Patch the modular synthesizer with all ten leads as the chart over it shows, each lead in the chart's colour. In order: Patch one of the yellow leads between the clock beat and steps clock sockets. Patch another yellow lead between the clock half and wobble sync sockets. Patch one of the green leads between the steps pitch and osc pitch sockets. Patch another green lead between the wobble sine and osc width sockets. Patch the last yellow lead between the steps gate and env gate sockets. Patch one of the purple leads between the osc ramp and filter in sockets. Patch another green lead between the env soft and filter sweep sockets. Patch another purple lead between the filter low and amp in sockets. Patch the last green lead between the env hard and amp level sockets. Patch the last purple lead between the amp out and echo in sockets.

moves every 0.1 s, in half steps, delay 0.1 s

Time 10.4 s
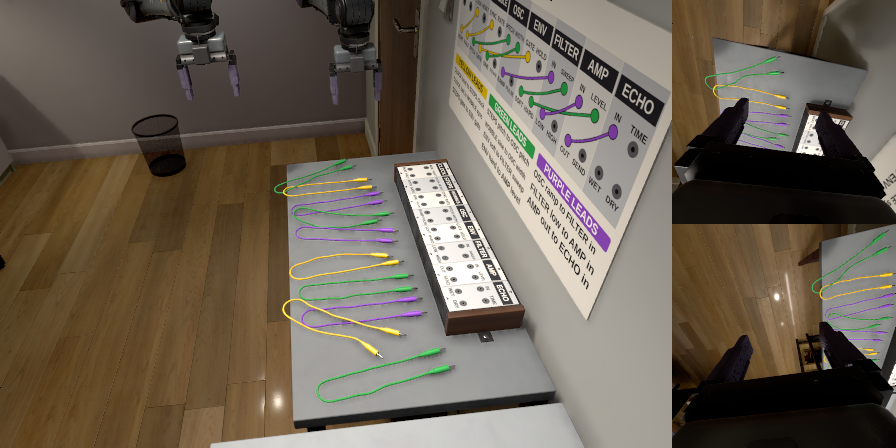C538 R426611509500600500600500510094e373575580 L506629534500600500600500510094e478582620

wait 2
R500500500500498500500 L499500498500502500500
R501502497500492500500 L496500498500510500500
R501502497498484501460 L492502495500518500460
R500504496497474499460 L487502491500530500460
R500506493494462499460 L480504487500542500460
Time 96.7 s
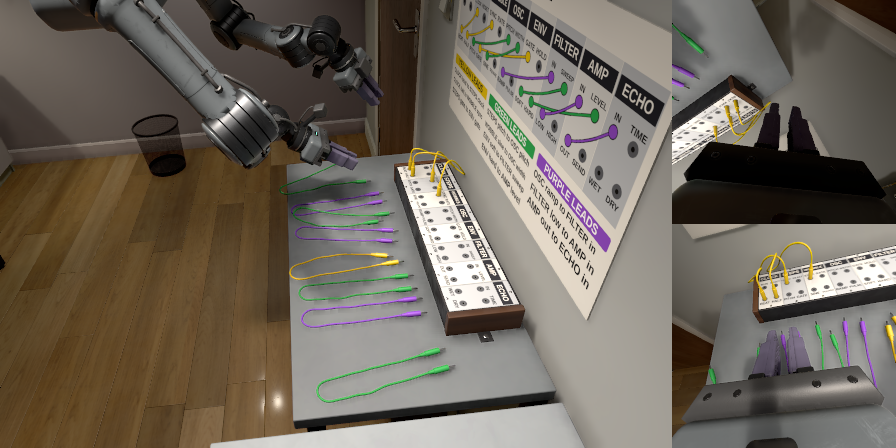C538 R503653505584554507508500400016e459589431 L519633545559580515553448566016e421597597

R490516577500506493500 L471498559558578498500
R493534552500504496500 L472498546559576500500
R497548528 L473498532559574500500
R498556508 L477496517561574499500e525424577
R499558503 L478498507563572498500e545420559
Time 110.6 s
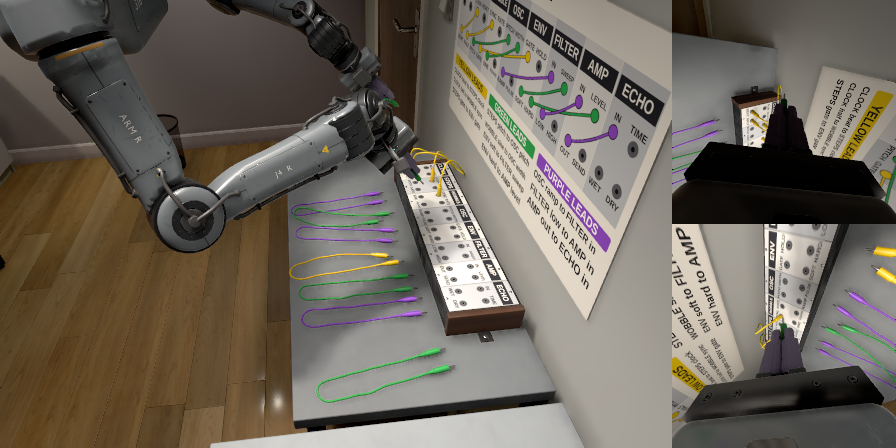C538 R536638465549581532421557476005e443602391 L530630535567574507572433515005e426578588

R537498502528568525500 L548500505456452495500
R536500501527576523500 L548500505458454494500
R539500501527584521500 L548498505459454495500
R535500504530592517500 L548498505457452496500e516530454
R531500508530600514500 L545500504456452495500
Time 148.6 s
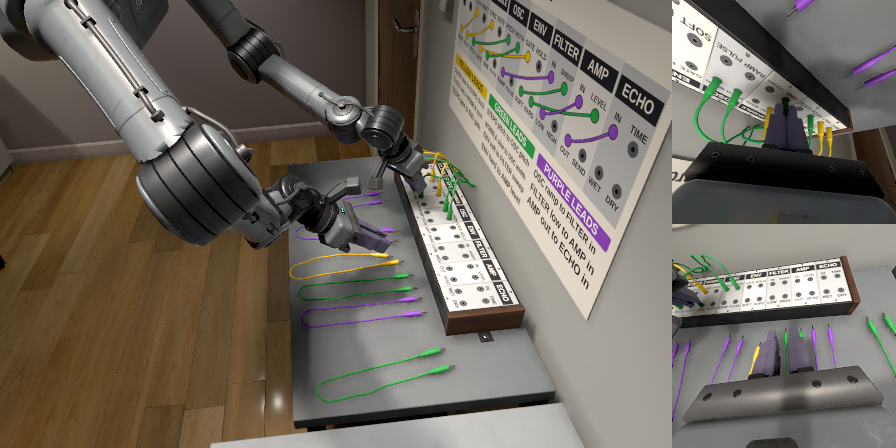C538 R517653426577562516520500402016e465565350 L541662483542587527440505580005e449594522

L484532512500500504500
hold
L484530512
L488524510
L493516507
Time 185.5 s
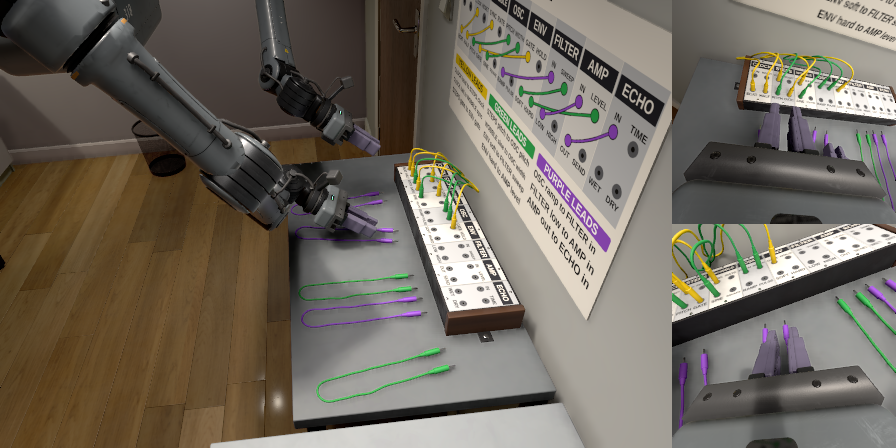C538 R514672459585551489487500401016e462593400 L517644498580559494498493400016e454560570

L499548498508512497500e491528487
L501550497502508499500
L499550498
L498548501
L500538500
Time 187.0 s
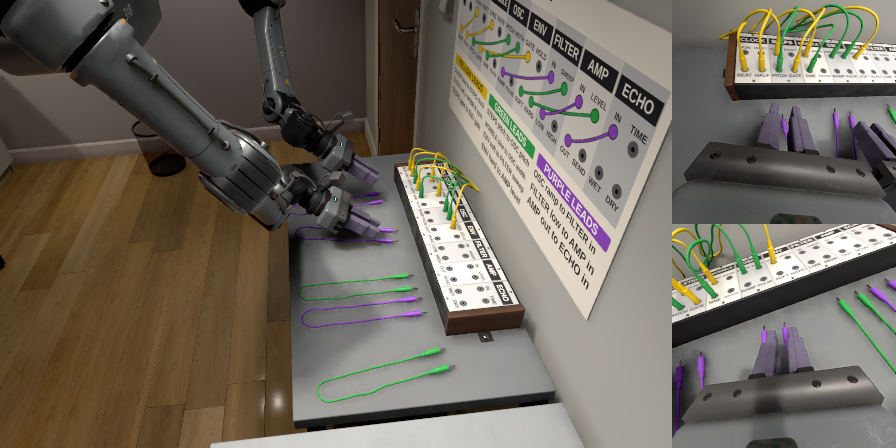C538 R516673459585551488487499401016e461594400 L517663497580559489487500401016e452571563

R509524499
R503518498
R500512500
R500506500
hold
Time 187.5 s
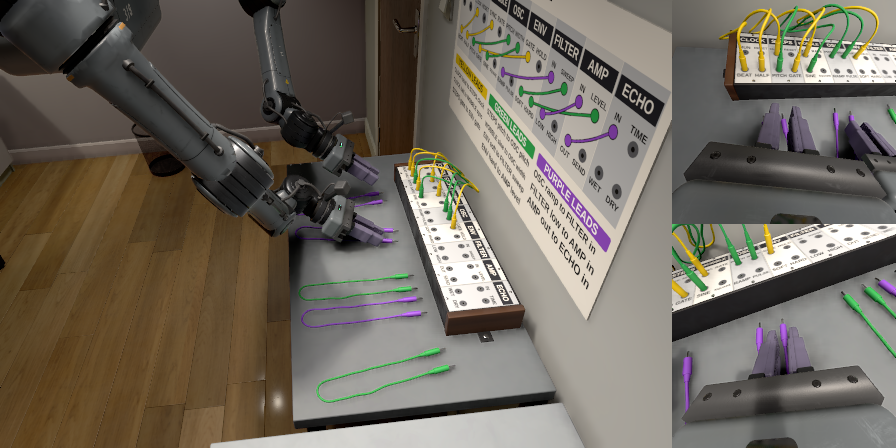C538 R517678458586551489488499401016e458595401 L517663497580559489487500401016e452571563

R500502500501500502484
hold
R500502500500500500500
hold
hold
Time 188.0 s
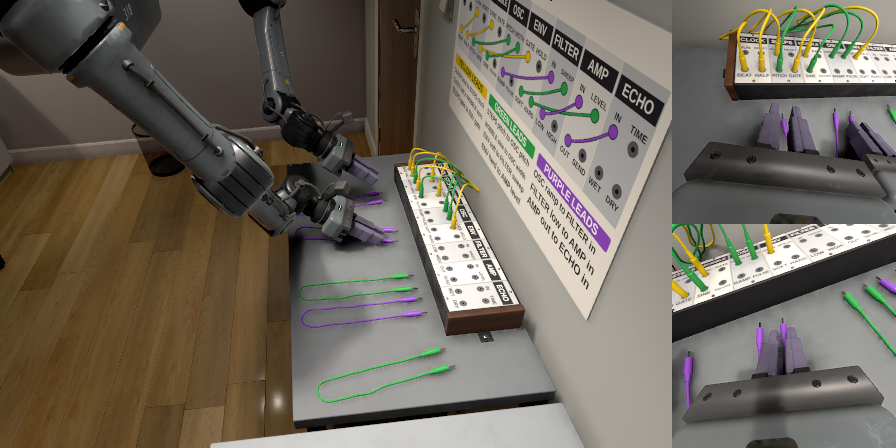C538 R517678458585551489487500401006e458595401 L517663497580559489487500401016e452571563

hold
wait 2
R500492500
R499480498
R499460491499500503500 L500500500
R496446479500500507500
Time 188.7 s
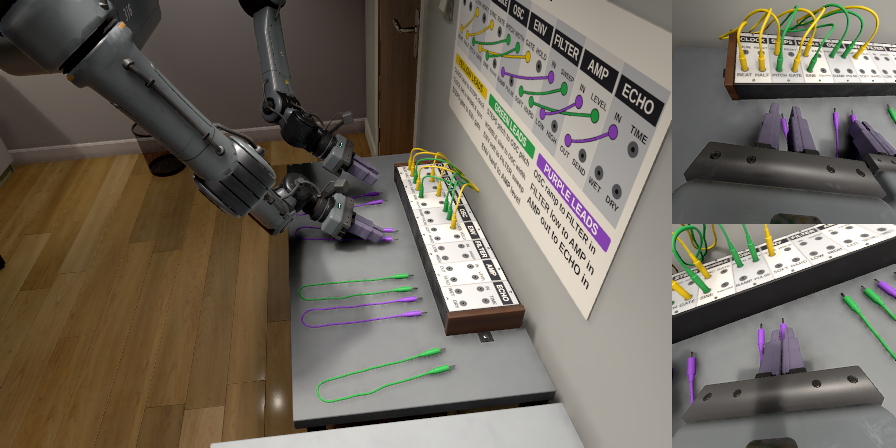C538 R517675458585551489488500401005e462593397 L517663498580559489487500401016e452571563

R491442456501500513500
R484446434503500519500
R480462420502500525500
R478478417503500527500
R476492421504498526500 L499500491500498500500
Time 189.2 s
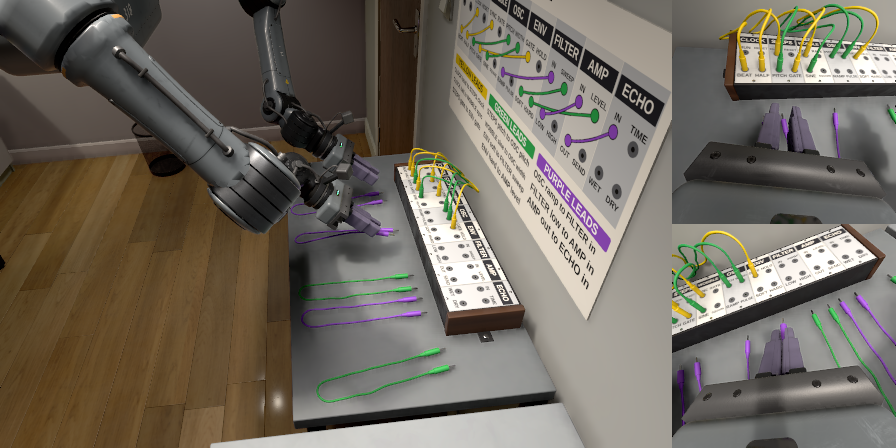C538 R514662445576564490488499401005e470586377 L517663497580559489487500401016e452571563

R478502429503498524500 L499500479501494497500
R486504448502500518500 L499500453500486496500
R493502471501500509500 L499500432500480493500
R499500487 L499502420500476493500
L497508417500474493500e518552387
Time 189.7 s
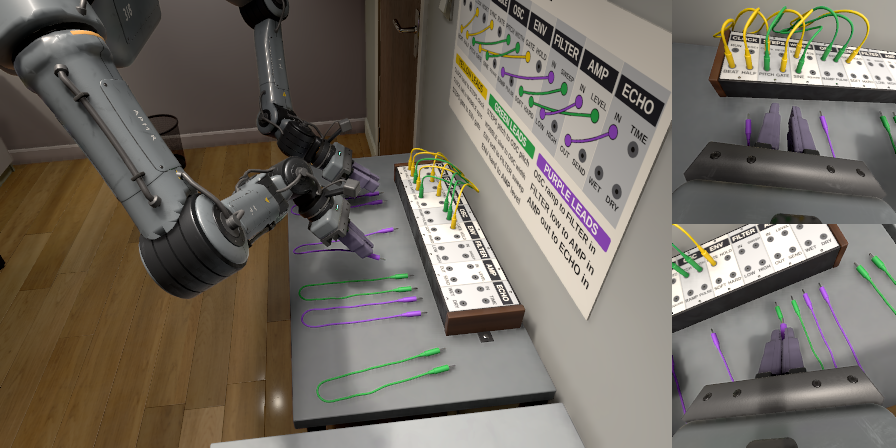C538 R509661429563577493489500401005e457587353 L516663488583556497496500400016e454578553

L497516417502476492500
L497524424502478492500
L497528447501484494500
L498526471501490497500
L500520493
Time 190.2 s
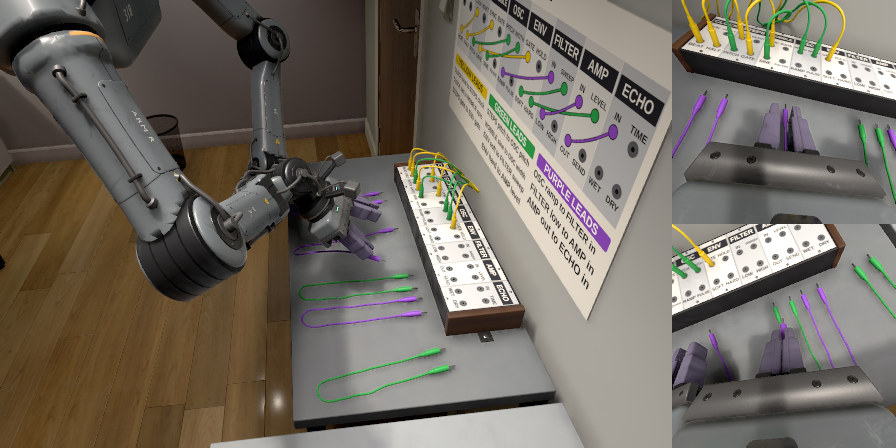C538 R509661428563577492489499401005e457587352 L516668467585550515517500401016e455590523

L499514498
L500506500
hold
hold
hold
L503502501
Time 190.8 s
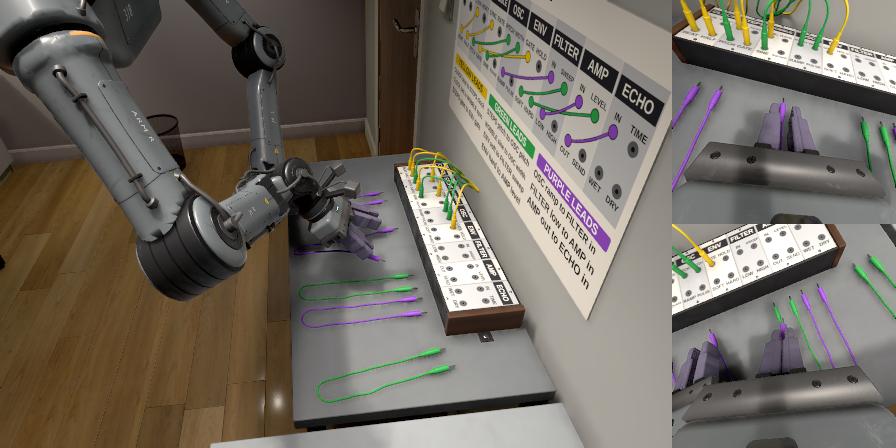C538 R509661428563577493489500401005e457587352 L516672466585550516519500402016e453592520

L506504501500498500500
L510510501500494500500
L512516500500494500500
L509520499500496500500
L507522500500496500500
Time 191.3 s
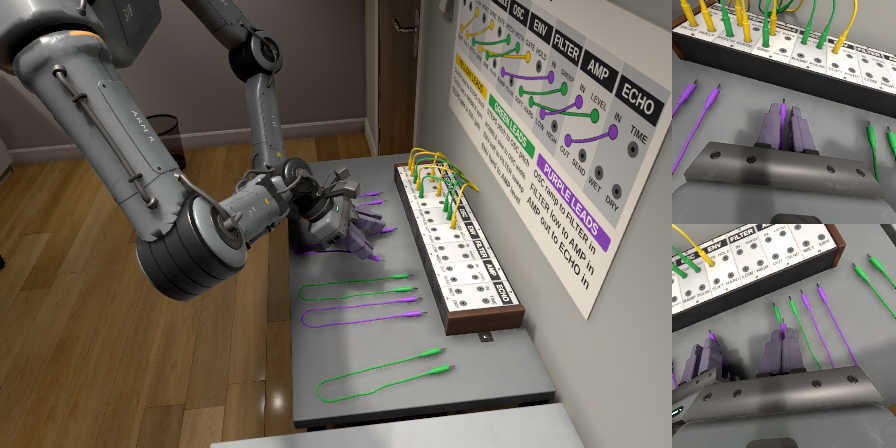C538 R509661428563577492489499401005e457587352 L518674466585550519522500403016e451593518

L503518501
L500510500
L500506500
hold
R500500500
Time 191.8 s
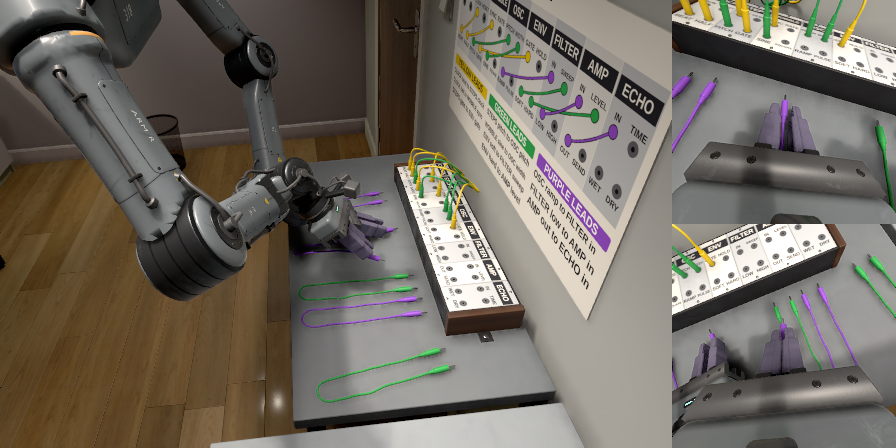C538 R509661428563577493489500401005e457587352 L519678466584550521524500403016e449595514

L500500500500500500484
hold
hold
hold
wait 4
R500492500 L500496500
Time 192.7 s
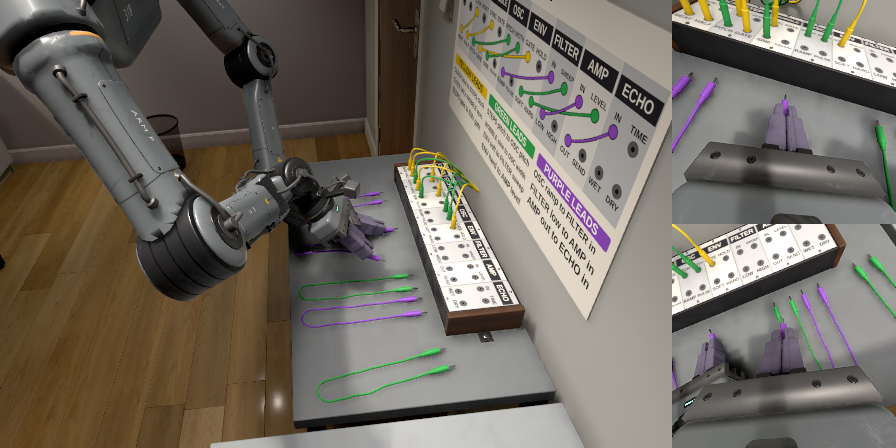C538 R509661428563577493489500401005e457587353 L519678466584550521524500403006e449595515

R500480500 L498486501
R503460501501498497500 L500466504498502501500
R504442502501496494500 L501444509
R507432503505496490500e547458492 L502424522497504502500
R511430502512500485500 L502414529492508505500
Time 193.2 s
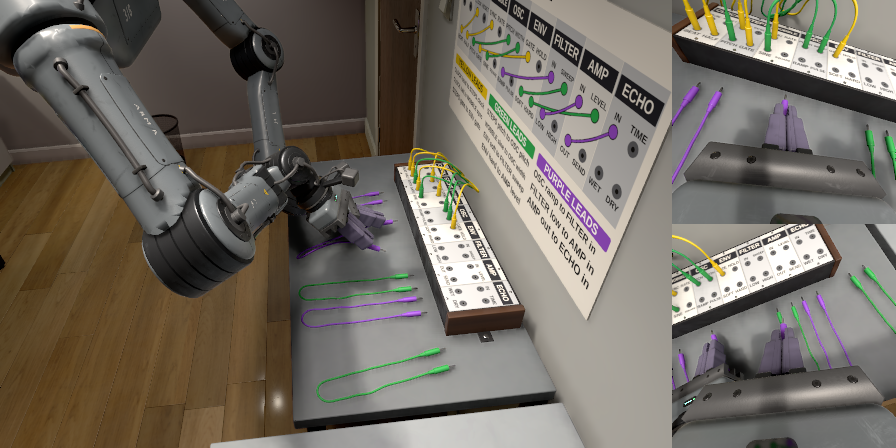C538 R509653428565576494490501400005e462583350 L518670467584551519523499403005e453592520

R518436505525508479500 L504410540480506506500
R528444506538518478500 L510406546465500505500
R535466506550530482500 L517404549450490503500
R538488507561538487500 L523406552442482502500
R545496507565542494500 L532416553436472500500
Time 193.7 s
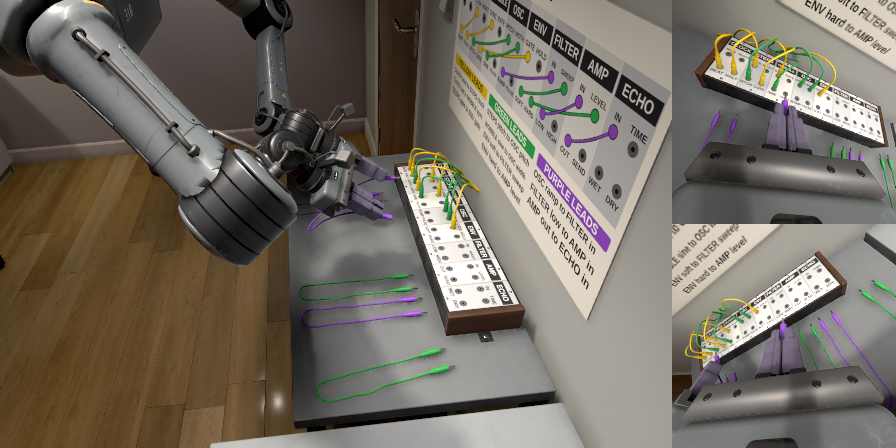C538 R516637430578562506477537410005e470575350 L521643479581558503525470408005e450579556

R551498506567546500500 L540430555432464501500
R553500504567548505500 L543454556432458501500
R551502506568548506500 L542476559430454502500e448506526
R552500503568550506500 L545490556430452502500
R553500504568550506500 L548498553431450504500
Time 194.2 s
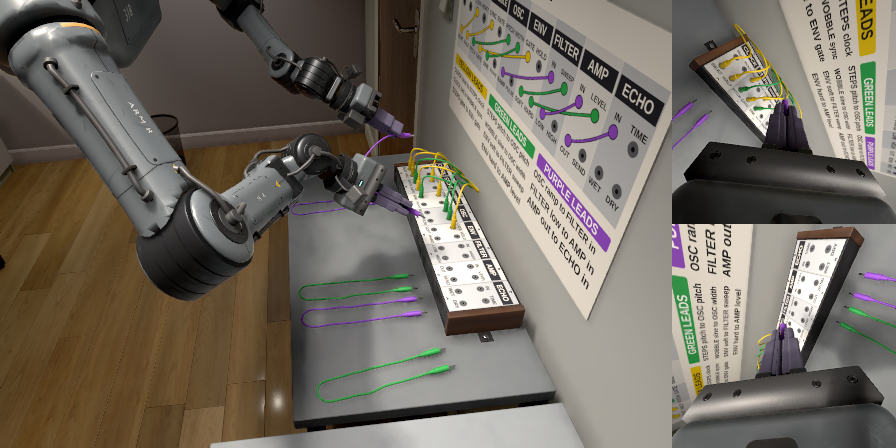C538 R530636431580559508446578468005e457584348 L532629495581558496552425460005e434580568

R551500506568548506500 L546500542431450504500
R550500504568550506500 L546500532431450504500
R552500503568554506500 L547500522431450504500
R553500504566556507500 L549500514431450504500
R549502507566564510500e490534577 L548500508432450505500
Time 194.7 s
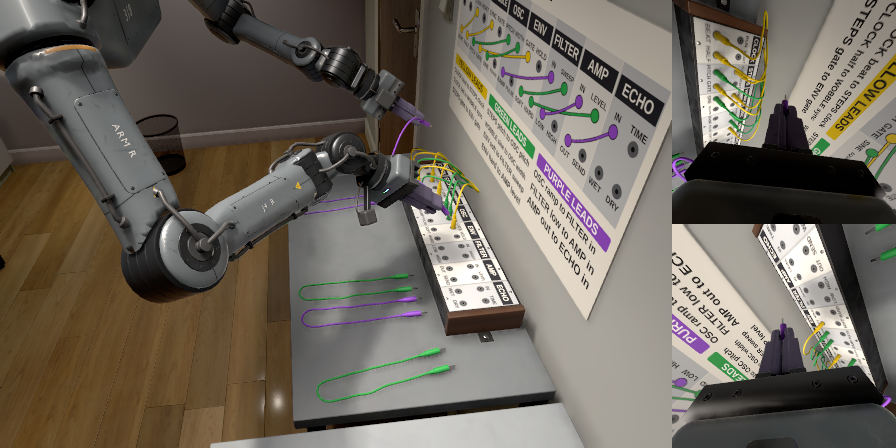C538 R545637433580559507445569548005e448596360 L545629504581558496555426539005e429589560

R546502509565574513500 L546500506434450509500
R539502513563582517500 L542502506437448516500
R528506518559588522500 L537504505437446524500
R517514520548584524500 L529504505443444529500
R510522520539574525500 L522504505454444532500
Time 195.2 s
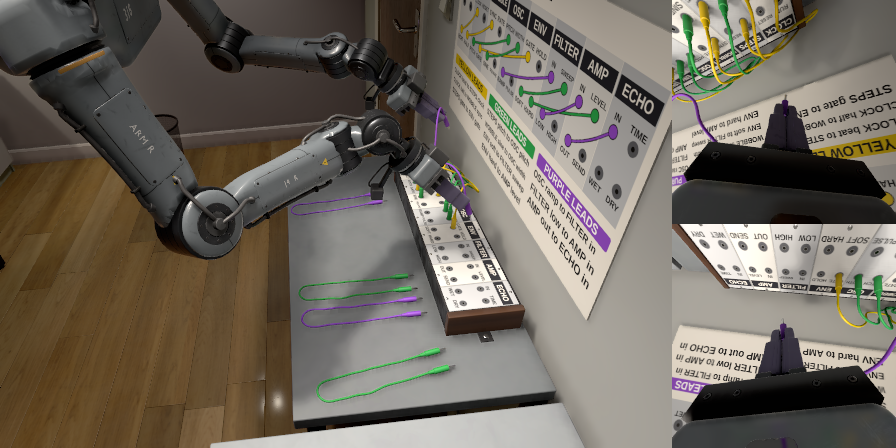C538 R555638435570571490492522597005e450600385 L556630506575566497530470590005e431597542

R505534516528558522500 L514504503467450533500
R500544512516540518500 L506504501479458530500
R496552505509522513500 L498504501489470524500
R497554502503510508500 L497502502495482518500
R496548500502502503500 L498502501499492510500
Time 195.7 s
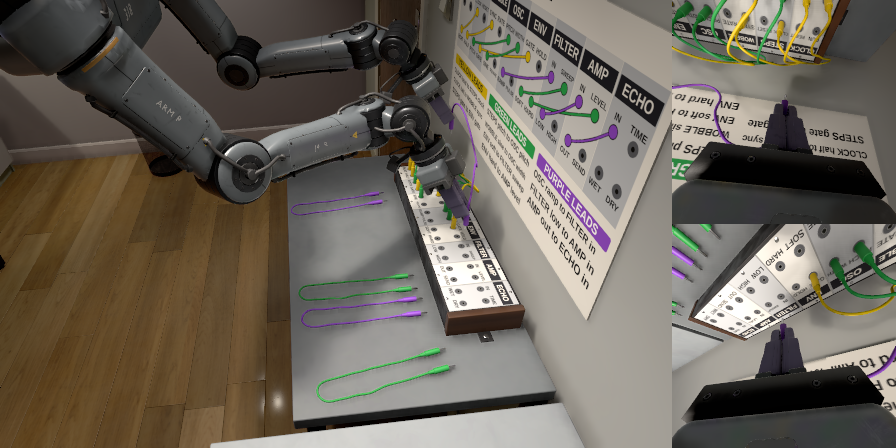C538 R556650439546586479538502592005e457594409 L559631507552585504490502599006e443598522

R498534501 L501500502500496504500
R500522500
R500510500
R500502500 L500500500
hold
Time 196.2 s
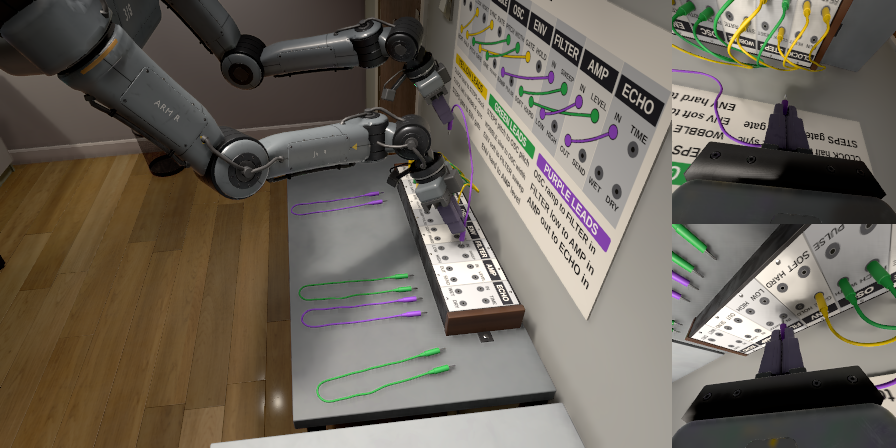C538 R555657439546587480539501592005e456595410 L559631507549587505487502599006e444597521

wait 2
R502500499
R503502501
R503504501
R501508502
R501510502
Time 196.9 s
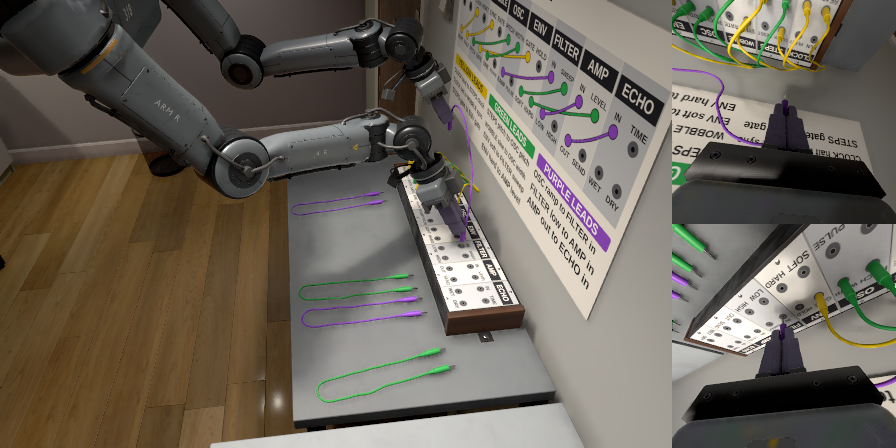C538 R556658439546587480538501592005e456594410 L559631507549587505487502599006e444597521

R501508502
R500506500
hold
hold
hold
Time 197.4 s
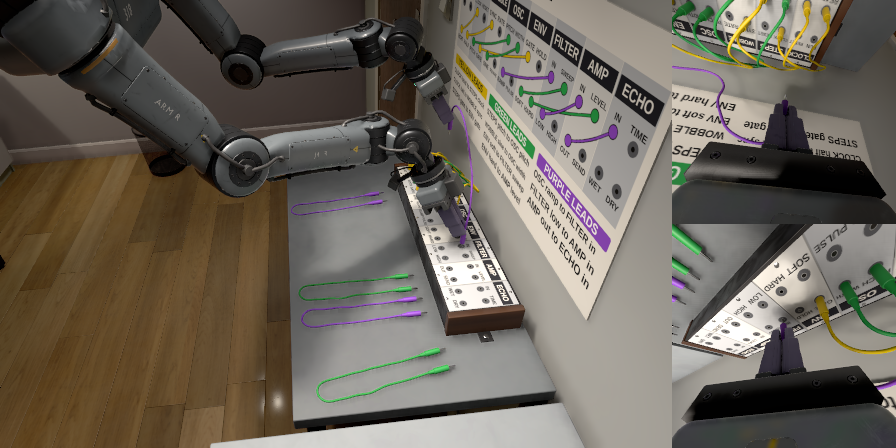C538 R556660439546586480539501592005e456594411 L559631507549587505487502599006e444597521

R500508500
R497514499
R494518499
R491522496499500503500
R486528492
R482534490
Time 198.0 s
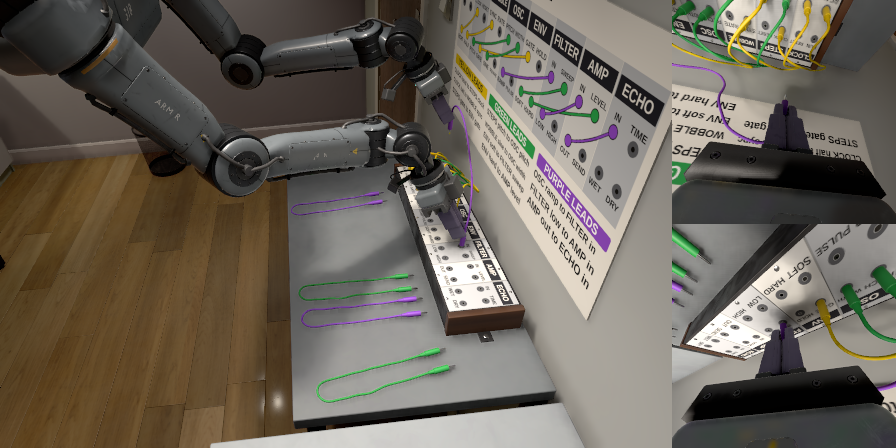C538 R556661439547586479538501592005e455595411 L559631507549587505487502599006e444597521

R481534489
R478536488
R478538488
R478536488 L494502499500500500500
R485528491
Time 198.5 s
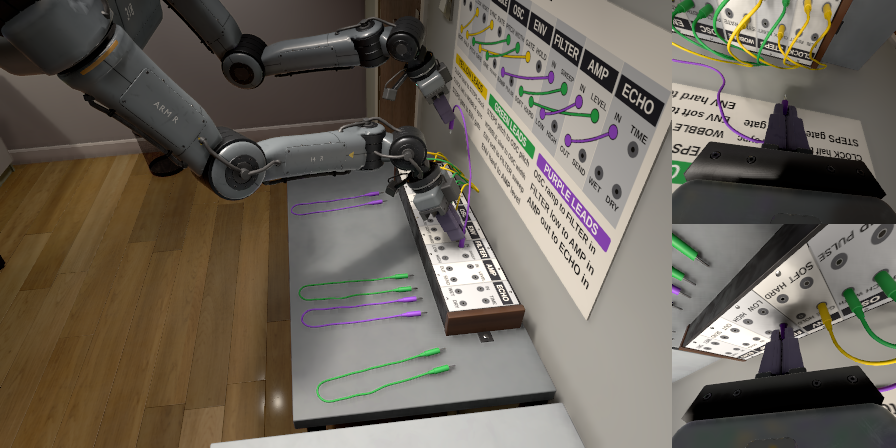C538 R556662439549585480538500593005e454595411 L559631507549587505487502599006e444597521

R491518494
R496508498
R502498499
hold
R502496499
